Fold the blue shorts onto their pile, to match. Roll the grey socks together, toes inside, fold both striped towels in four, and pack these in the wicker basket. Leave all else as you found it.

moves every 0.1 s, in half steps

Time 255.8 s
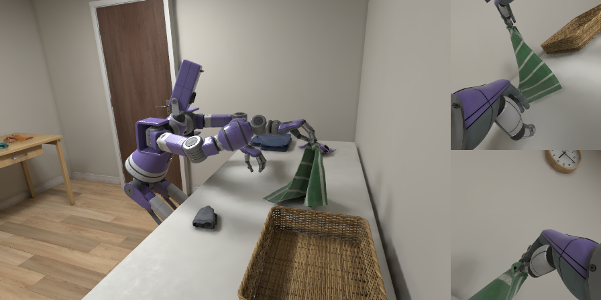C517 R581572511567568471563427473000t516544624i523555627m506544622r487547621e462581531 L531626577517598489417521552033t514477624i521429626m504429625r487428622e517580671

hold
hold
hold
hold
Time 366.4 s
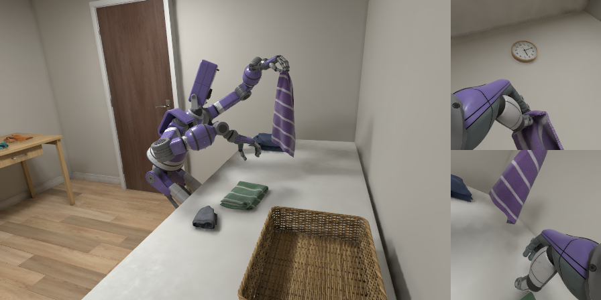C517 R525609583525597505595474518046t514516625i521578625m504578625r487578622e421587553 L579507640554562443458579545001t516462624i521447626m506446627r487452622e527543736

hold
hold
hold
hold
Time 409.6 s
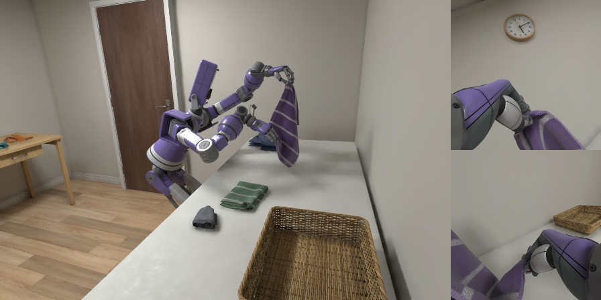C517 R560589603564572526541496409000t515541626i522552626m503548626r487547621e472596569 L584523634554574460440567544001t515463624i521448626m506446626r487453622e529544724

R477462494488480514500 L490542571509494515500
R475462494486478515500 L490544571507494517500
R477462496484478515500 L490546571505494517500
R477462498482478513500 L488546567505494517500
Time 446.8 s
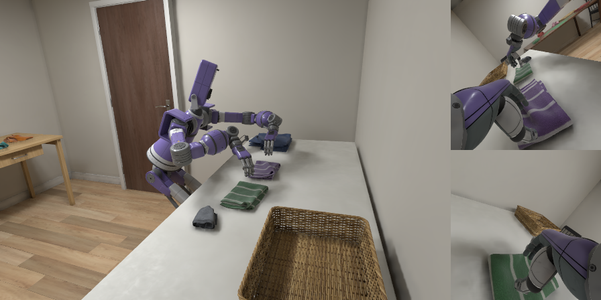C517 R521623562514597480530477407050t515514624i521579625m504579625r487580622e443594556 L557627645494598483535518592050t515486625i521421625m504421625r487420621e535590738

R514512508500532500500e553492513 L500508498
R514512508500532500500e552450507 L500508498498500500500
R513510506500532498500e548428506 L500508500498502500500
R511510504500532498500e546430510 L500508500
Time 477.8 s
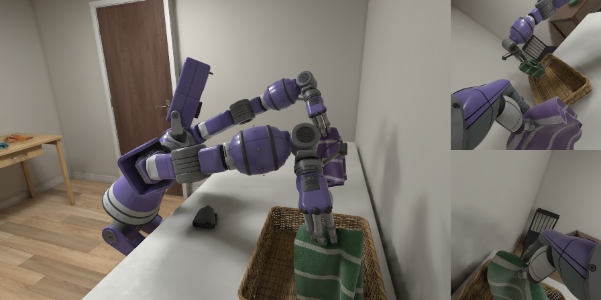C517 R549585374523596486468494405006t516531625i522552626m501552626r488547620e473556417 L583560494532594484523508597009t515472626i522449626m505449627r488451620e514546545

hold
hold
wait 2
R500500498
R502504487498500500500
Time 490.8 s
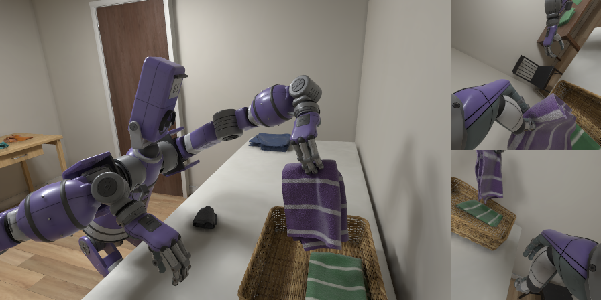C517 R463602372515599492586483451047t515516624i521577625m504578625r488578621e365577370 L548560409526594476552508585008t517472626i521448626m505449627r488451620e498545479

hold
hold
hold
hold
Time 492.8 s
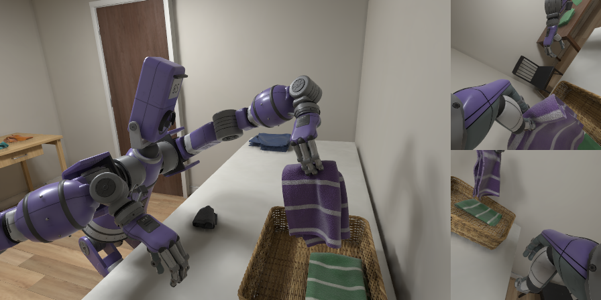C517 R463602372515599491586483451047t515516624i521577625m504578625r488578621e364577369 L549560409525594476552508585008t517472626i521448626m505449627r488451620e498545478

hold
hold
hold
hold
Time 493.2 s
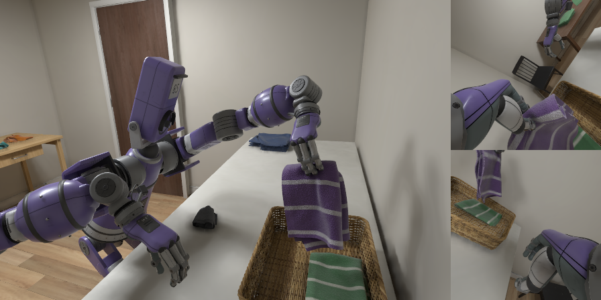C517 R463602372515599491586483451047t515516624i521577625m504578625r488578621e364577369 L549560409525594476552508585008t517472626i521448626m505449627r488451620e498545478

hold
hold
hold
hold
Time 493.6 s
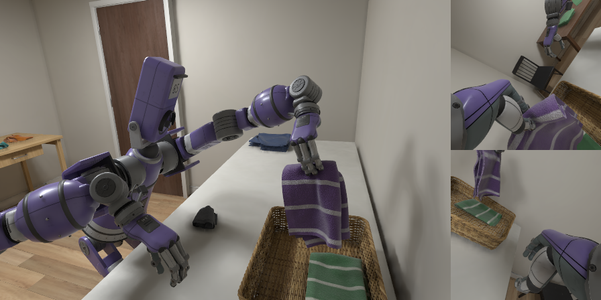C517 R463602372515599491586483451047t515516624i521577625m504578625r488578621e364577369 L549560409525594476552508585008t517472626i521448626m505449627r488451620e498545478

hold
hold
hold
hold
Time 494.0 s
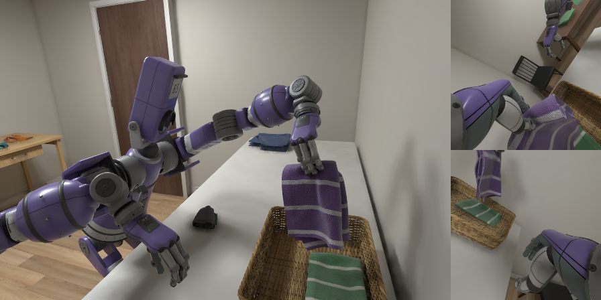C517 R463602372515599491586483451047t515516624i521577625m504578625r488578621e364577369 L549560409525594476552508585008t517472626i521448626m505449627r488451620e498545478

hold
hold
hold
hold
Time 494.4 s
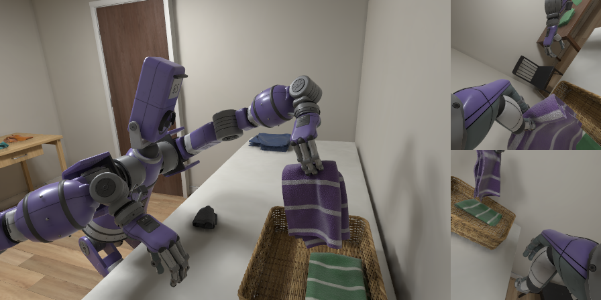C517 R463602372515599491586483451047t515516624i521577625m504578625r488578621e364577369 L549560409525594476552508585008t517472626i521448626m505449627r488451620e498545478

hold
hold
hold
hold
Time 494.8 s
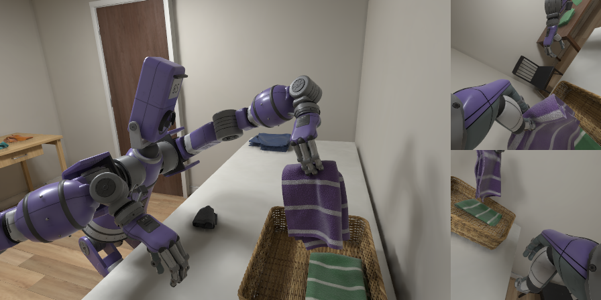C517 R463602372515599491586483451047t515516624i521577625m504578625r488578621e364577369 L549560409525594476552508585008t517472626i521448626m505449627r488451620e498545478

L497506492502498502500
L491514485505496503500
L488520478505496505500e516520511
L483522475505494505500e516518507
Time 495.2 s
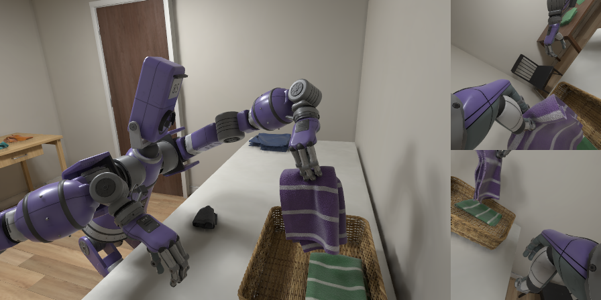C517 R463601372515599491585483451047t515516624i521577625m504578625r488578621e364577369 L546563406523595479550507587008t517472626i521448626m505449627r488451620e500547479

L481524473505494505500e513518506
L479526471505494505500
L477524472503494506500
L475526472503492506500
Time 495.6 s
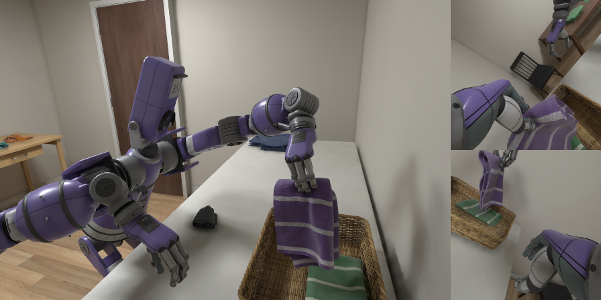C517 R463602372515599491586483451047t515516624i521577625m504578625r488578621e364577369 L542569400521596483545506589008t516472626i521448626m505449627r488452620e502551479

L473524472503492506500
L471524473503494506500
L467524473501494506500
L467522475501492506500
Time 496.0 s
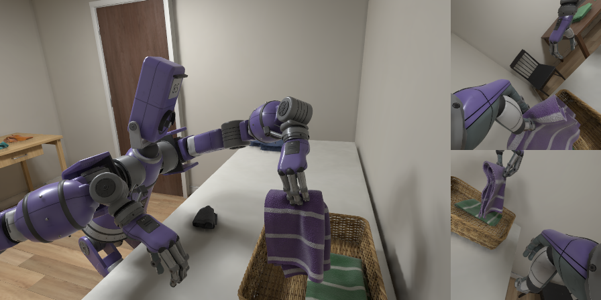C517 R463602372515599491586483451047t515516624i521577625m504578625r488578621e364577369 L535574395518597486540506591008t516472626i522448626m505449627r488452620e504554481

L467522477501494506500
L468516479499496506500
L470516481499496504500
L475512486499496504500
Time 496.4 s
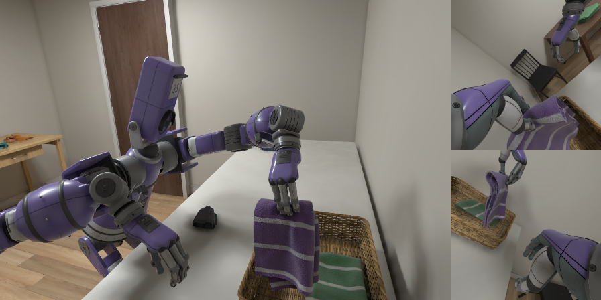C517 R463602372515599491586483451047t515516624i521577625m504578625r488578621e364577369 L529578391515598486537508593008t516472626i522448626m505449627r488452620e506557481

L482508491499496504500
L487506494
L493504497
hold
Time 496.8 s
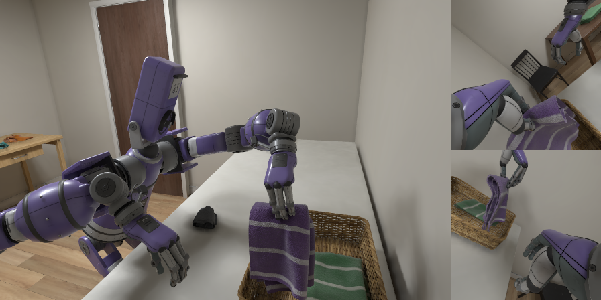C517 R463602372515599491586483451047t515516624i521577625m504578625r488578621e364577369 L527579390513598486535509593008t516472626i522448626m505449627r488452620e507559482

hold
hold
hold
hold
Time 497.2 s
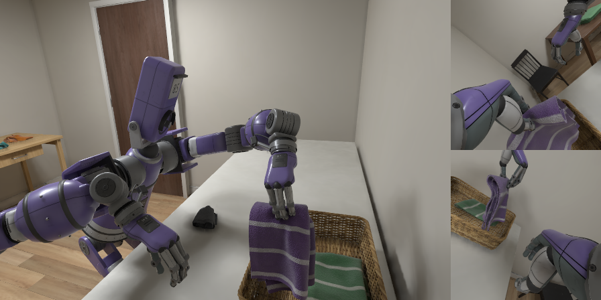C517 R463602372515599491586483451047t515516624i521577625m504578625r488578621e364577369 L527579390513598486535509593008t516472626i522448626m505449627r488452620e507559482

hold
hold
hold
hold
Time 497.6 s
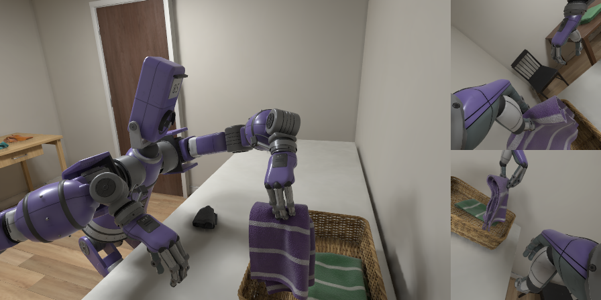C517 R463602372515599491586483451047t515516624i521577625m504578625r488578621e364577369 L527579390513598486535509593008t516472626i522448626m505449627r488452620e507559482

hold
hold
hold
hold
hold
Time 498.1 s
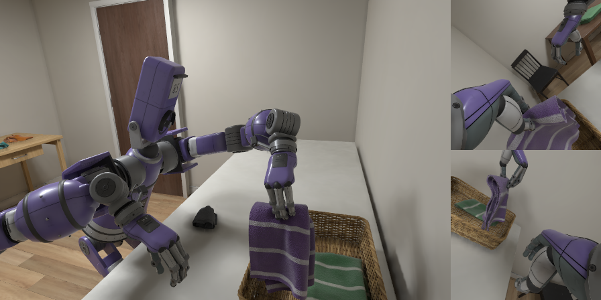C517 R463602372515599491586483451047t515516624i521577625m504578625r488578621e364577369 L527579390513598486535509593008t516472626i522448626m505449627r488452620e507559482

hold
hold
hold
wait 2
L500512498
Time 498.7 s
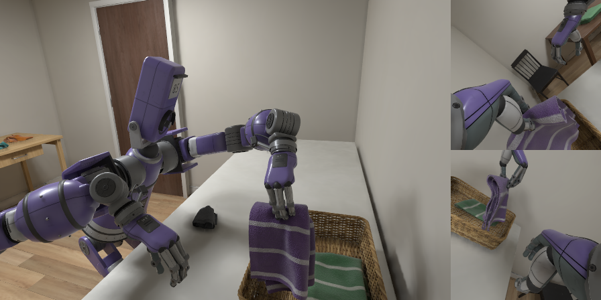C517 R463601372515599491586483451047t515516624i521577625m504578625r488578621e364577369 L527579389513598485535509593008t516472626i522448626m505449627r488452620e507559482

L501524496e505508505
L502540489498500500500e507516507
L501546482494500503500
L497550472495500505500
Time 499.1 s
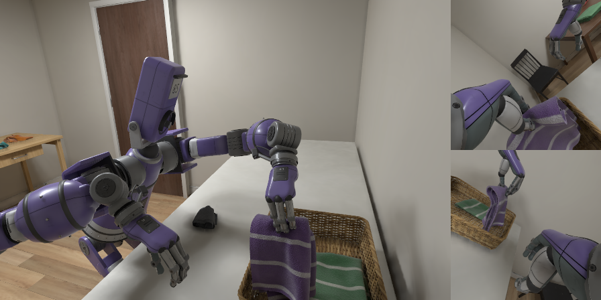C517 R463602372515599491585483451047t515516624i521577625m504578625r488578621e364577369 L527588387512598483535512593008t516472626i522448626m505449627r488452620e509562483

L494538467493500505500
L497534484493502505500
L506532511493502505500
L517530536495500505500
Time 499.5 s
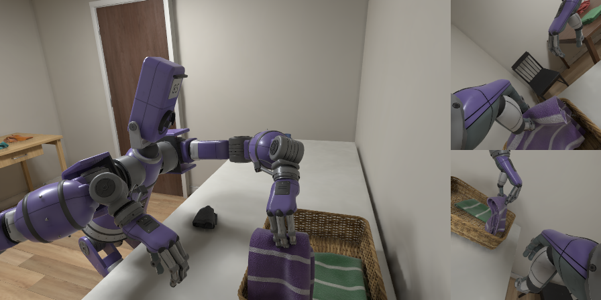C517 R463601372515599491586483451047t515516624i521577625m504578625r488578621e364577369 L527595385508597479536517592008t516472626i522448626m505449627r488451620e510568482

L519526547497500505500
L517526550497500505500
L517530548
L519532547496500503500
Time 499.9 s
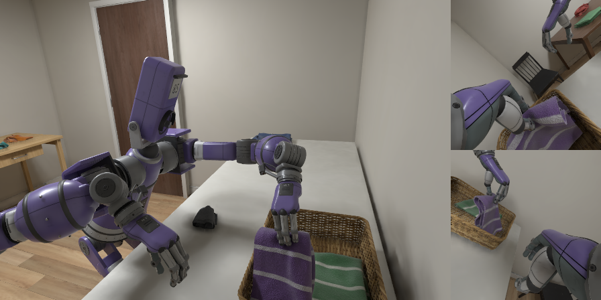C517 R463602372515599491586483451047t515516624i521577625m504578625r488578621e364577369 L530601395506597477535520591008t516472626i522448626m505449628r488451620e517574494

L518532545e519522551
L518534543499502504500e515520548
L516536542497502505500
L516542542497500505500
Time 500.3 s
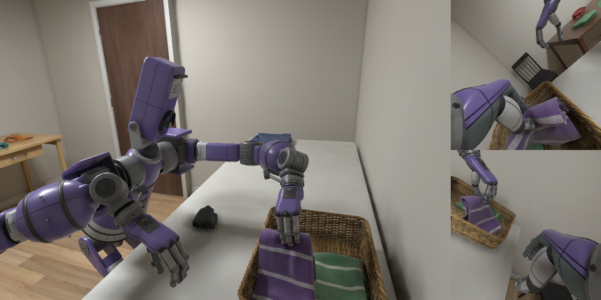C517 R463602372515599491586483451047t515516624i521577625m504578625r488578621e364577369 L534608404503597475536523591008t516471626i522448626m505449628r488451620e520580504

L516540542497500505500
L515542540
L513542538496502503500
L513544536496500503500
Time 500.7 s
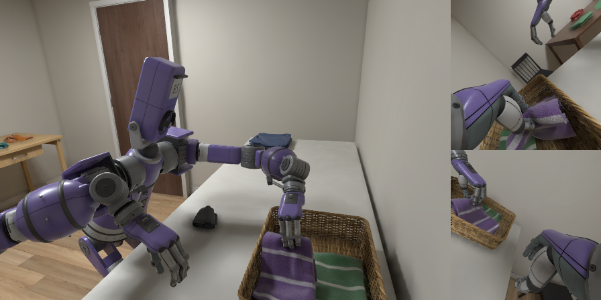C517 R463601372515599491586483451047t515516624i521577625m504578625r488578621e364577369 L537617412501596472535525590008t516471626i522448626m505449628r488451620e522586513

L515546538496500503500
L515546536496500503500
L512546534495500505500
L512546534495500505500e497526531
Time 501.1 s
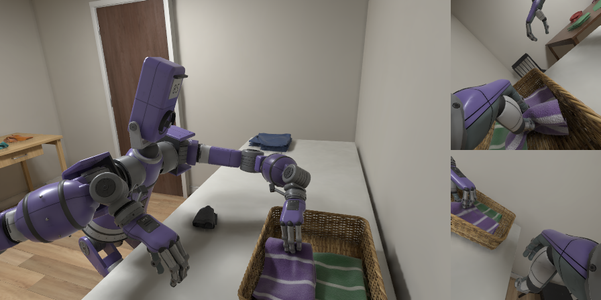C517 R463601372515599491586483451047t515516624i521577625m504578625r488578621e364577369 L539626419499595470535529589008t516471626i522447626m505448628r488451620e521593520

L512548534497500505500
L512544530496500503500
L509540525496500503500
L505528517496502503500
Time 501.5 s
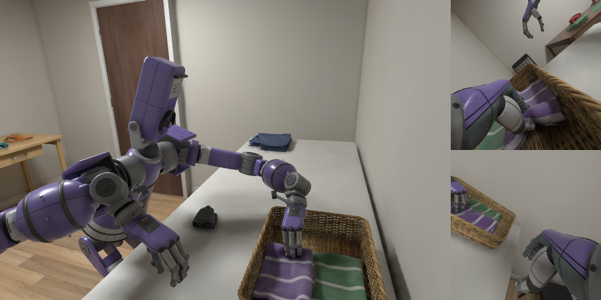C517 R463602372515599491586483451047t515516624i521577625m504578625r488578621e364577369 L541635425497594467534532588008t516471626i522447626m505448628r488451620e520599526

L504520513
L503512508498500500500
hold
hold
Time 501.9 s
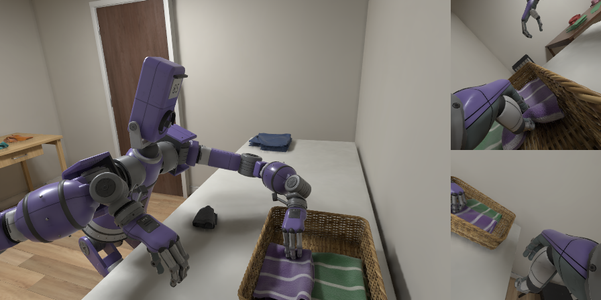C517 R463602372515599491585483451047t515516624i521577625m504578625r488578621e364577369 L542637426497594466534533588008t516471626i522447626m505448628r488451620e520601527

hold
L502504500
L504506499
hold
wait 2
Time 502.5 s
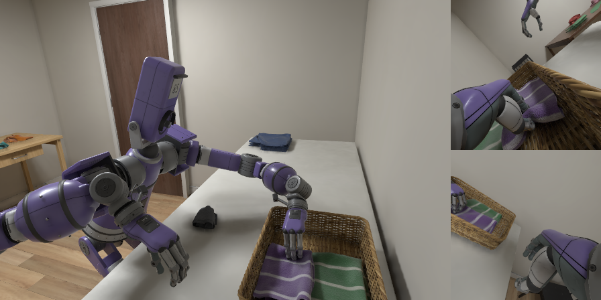C517 R463601372515599491586483451047t515516624i521577625m504578625r488578621e364577369 L542637426497594466535533588008t516471626i522447626m505448628r488451620e520601527

L500500502502500500500t504456480i497524489m500513492r500499500
L503500506t502477492i499505497m499496498r499487502
L503498508504500499500t500504498i500482500m499483498r499477502
L503500508t499516499i499477500m499476498r500474501
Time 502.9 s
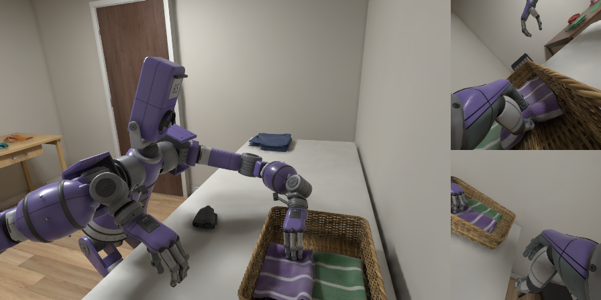C517 R463601372515599491586483451047t515516624i521577625m504578625r488578621e364577369 L543637427497595468535531589019t515472625i522437627m504437627r487435622e520600527

L503498506504500497500t499519499i499478498m500481497r500481500
L501498506504500497500t500516499i499483497m500484498r500489499
L501496506t500505499i500494498m500494499
L501498506504498499500t500499500i500499500r500499500
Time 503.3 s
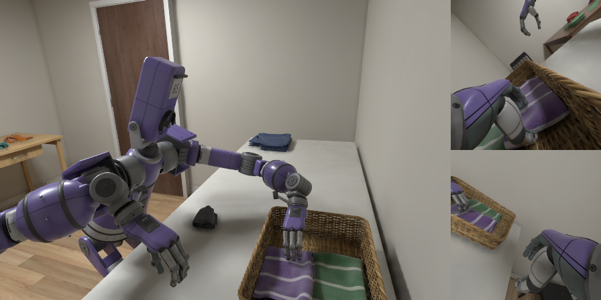C517 R463601372515599491586483451047t515516624i521577625m504578625r488578621e364577369 L543637429498595470535529589054t515488624i521419624m504419625r487420621e520599528

L503498506i500502501m500502501
L503498506504500499500
L503498508
L503498508504500499500
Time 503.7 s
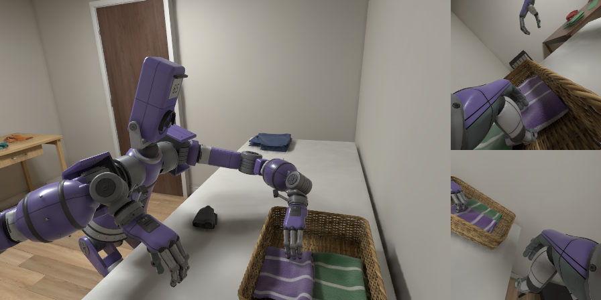C517 R463602372515599491586483451047t515516624i521577625m504578625r488578621e364577369 L544637430499596472535526590050t515486624i521420625m504421625r487420622e520598528

L503498508
L503498506504500497500
hold
hold
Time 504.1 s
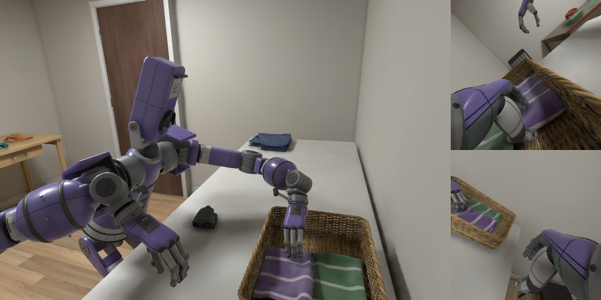C517 R463601372515599491586483451047t515516624i521577625m504578625r488578621e364577369 L544636431500597474535524591050t515486624i521420625m504421625r487420622e521598529

hold
L501488506502500500500
L502476510506498499500
L502458510509498496500e508462501
L501446506513500496500e508452497
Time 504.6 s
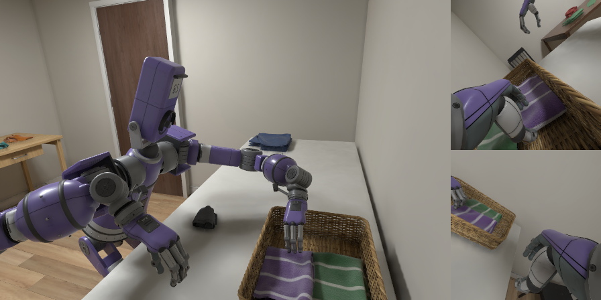C517 R463601372515599491586483451047t515516624i521577625m504578625r488578621e364577369 L545632433501598478534520592050t515486624i521420625m504421625r487420622e521594529

L500438502511500496500
L498442500509500496500
L498446500506498497500
L496452501506498499500
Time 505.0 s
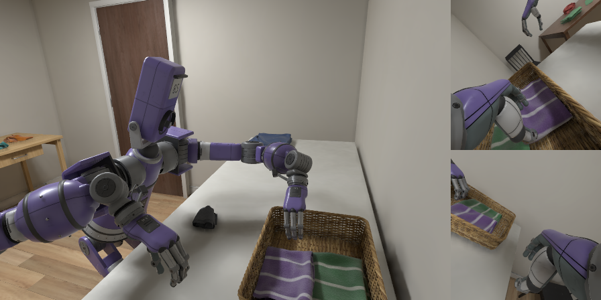C517 R463601372515599491586483451047t515516624i521577625m504578625r488578621e364577369 L545620433504599485534513593050t515486624i521420625m504421625r487420622e522586528

L498464500504500499500
L498472498504500499500
L500488500502500500500
L500496500
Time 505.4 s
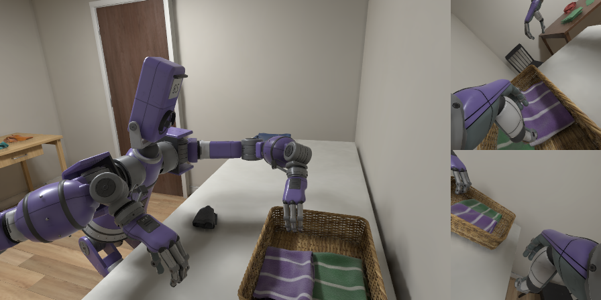C517 R463601372515599491586483451047t515516624i521577625m504578625r488578621e364577369 L544614434505599487534510593050t515486624i521420625m504421625r487420622e523582526

hold
L500500500
Lt500503500i500497500m500497500r500497500
L497496505500494500500t500508500i500492500m500491500r500491500
L494490511498488502500t500514500i500486500m500486500r500486500
